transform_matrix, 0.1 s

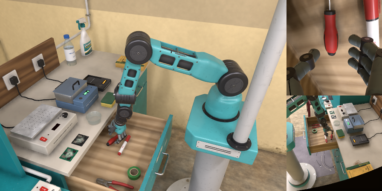R 501 135 59, 32 -2 -95, -92 23 -31, 40, tips 0 -28 122, 19 26 123, 0 27 123, -19 26 123. Camera 84 858 921, 27 -76 -59, -94 -34 0
matrix: -0.224 -0.922 0.316 0.501 -0.973 0.231 -0.016 0.135 -0.058 -0.311 -0.949 0.059; gripper: 0.040; thumb: 0.000 -0.028 0.122; index: 0.019 0.026 0.123; middle: 0.000 0.027 0.123; ring: -0.019 0.026 0.123

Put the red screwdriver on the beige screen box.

matrix: -0.230 -0.910 0.344 0.507 -0.969 0.245 0.000 0.134 -0.085 -0.333 -0.939 0.054; index: 0.019 0.027 0.123; ring: -0.019 0.027 0.123
